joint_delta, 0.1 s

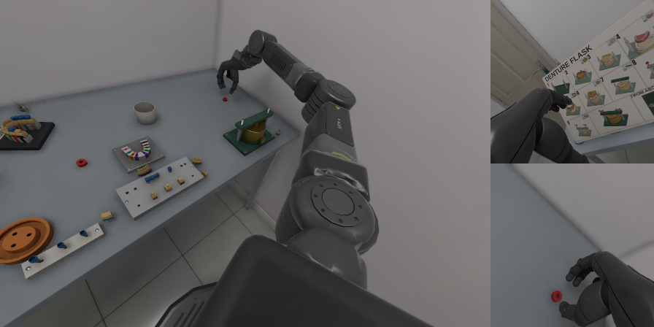R joints 96 82 -76 58 98 -58 -19, 516 -690 818, 1 0 -100, 99 -14 1, 33, tips 15 23 124, 24 72 126, 6 71 125, -10 40 66, -21 39 60. L joints 76 116 -38 141 82 -50 45, 398 361 970, 34 0 -94, -94 0 -34, 96, tips 15 12 123, 21 -106 124, 4 -106 125, -13 -107 122, -28 -104 102. Torso joints 134. Base. Head -60 43. Camera 153 -73 1202, 19 -63 -75, -84 -50 21

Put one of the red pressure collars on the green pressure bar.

R475497494494519522493495t500501500i500498500m500498500r500501500l501500500 B500500500
